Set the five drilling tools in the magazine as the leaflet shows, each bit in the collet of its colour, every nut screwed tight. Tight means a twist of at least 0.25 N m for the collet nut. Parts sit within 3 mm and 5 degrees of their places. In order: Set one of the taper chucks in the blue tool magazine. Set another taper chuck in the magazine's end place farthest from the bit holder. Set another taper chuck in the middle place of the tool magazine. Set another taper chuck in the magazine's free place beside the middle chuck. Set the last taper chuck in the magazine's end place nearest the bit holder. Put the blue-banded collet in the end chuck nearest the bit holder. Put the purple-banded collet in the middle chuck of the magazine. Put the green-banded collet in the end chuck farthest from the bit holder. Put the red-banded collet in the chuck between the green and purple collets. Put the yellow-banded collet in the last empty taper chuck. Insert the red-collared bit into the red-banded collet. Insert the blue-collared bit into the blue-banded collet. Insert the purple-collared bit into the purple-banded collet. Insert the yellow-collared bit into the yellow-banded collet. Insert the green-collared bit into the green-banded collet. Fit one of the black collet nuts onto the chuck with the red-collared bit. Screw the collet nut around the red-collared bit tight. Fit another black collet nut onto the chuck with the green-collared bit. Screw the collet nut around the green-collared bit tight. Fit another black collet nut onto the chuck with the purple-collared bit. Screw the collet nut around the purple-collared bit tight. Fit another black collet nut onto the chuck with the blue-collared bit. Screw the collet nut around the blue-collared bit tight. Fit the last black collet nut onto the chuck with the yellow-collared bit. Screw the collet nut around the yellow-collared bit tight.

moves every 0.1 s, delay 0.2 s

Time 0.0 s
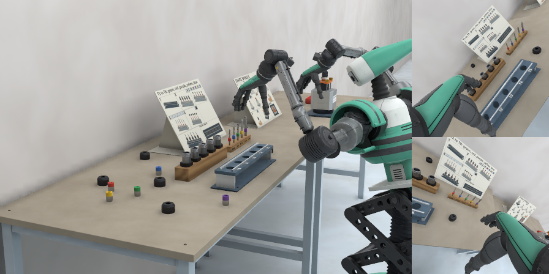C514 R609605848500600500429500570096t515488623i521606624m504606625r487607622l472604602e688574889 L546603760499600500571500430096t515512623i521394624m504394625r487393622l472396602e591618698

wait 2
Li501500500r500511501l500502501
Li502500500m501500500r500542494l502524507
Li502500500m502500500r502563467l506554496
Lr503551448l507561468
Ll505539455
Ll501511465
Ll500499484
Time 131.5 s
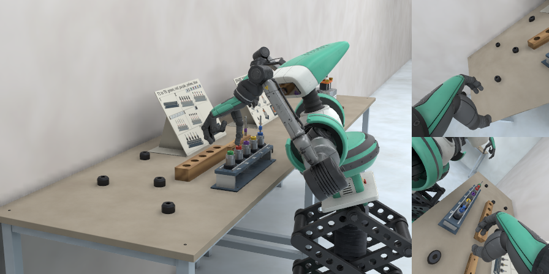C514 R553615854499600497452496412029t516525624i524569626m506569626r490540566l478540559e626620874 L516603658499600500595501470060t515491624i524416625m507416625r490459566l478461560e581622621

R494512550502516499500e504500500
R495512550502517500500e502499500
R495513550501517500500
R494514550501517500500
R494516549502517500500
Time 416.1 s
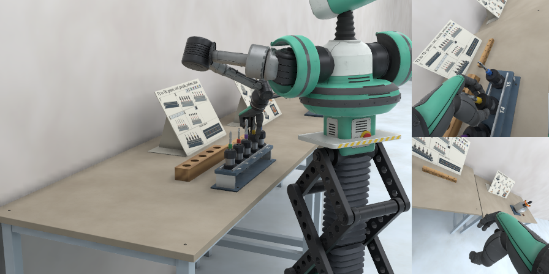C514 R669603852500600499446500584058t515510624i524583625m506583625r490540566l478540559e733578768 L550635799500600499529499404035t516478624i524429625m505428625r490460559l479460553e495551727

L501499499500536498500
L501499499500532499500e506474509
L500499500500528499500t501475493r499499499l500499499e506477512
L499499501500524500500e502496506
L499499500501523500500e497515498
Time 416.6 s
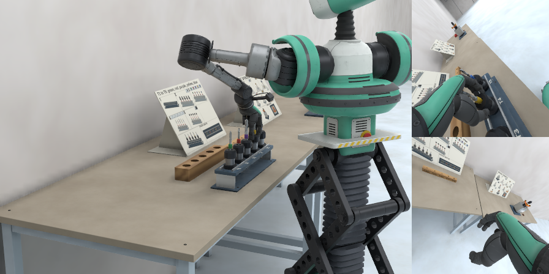C514 R670603852500600499446500584058t515510624i524583625m506583625r490540566l478540559e733578768 L550635798500600500454500411035t515478624i524429626m505428625r490458556l479459551e494546718

L500499499500524500500e496526495
L500500499500530500500e497531501
L499500499500540500500e500532510
L499499499500547500500
L500500499500551500500
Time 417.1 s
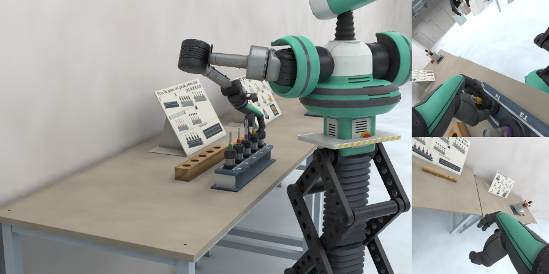C514 R669603852500600499446500584058t515510624i524583625m506583625r490540566l478540559e733578768 L550635798500600500418500443035t515478624i524430626m505428625r490458556l478458551e493553719

L500500500500552500500
L499499499500552500500e517505543
L499499499500552500500
L500499500500553500500e523500541
L500500500500553501500
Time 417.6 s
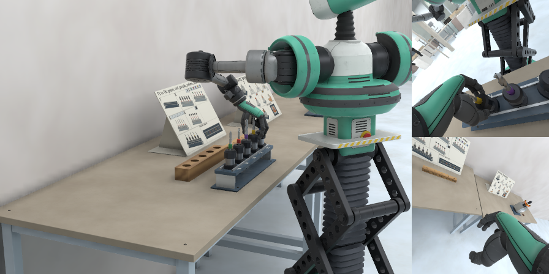C514 R669603852500600499446500584058t515510624i524583625m506583625r490540566l478540559e733578768 L549635798500600500405500531035t515478624i524430626m505428625r490458556l478458551e498562735

L500499500500552501500e525492535
L500499500500552501500
L499499500500552501500e521491524
L499499500500552501500
L500499500500552501500e513489512
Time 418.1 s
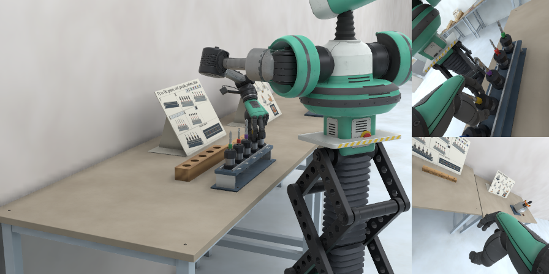C514 R669603852500600499446501584058t515510624i524583625m506583625r490540566l478540559e733578768 L549635799501600500471500596035t515478624i524430626m505429625r490458556l478458551e511560754

L500499500500543501500
L500499500500523501500
hold
hold
Lt501478494i498511497m501510497r500499500
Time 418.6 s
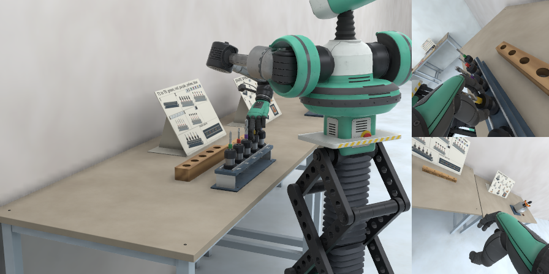C514 R670603852500600499446500584058t515510624i524583625m506583625r490540566l478540559e733578768 L549635799500600500545500589035t515478624i524430626m505428625r490458556l478458551e517557760

L499499499500498500500t500492498i499504499m500504499
L499499499500491500500t500501500i500499500m499500500r500501500
L500499500500481500500t500501500m499499500r500501500
L500499500500466500500t501501500i500498500m500498500e494503494
L500500499500453500500t501501500i500498500m500497500
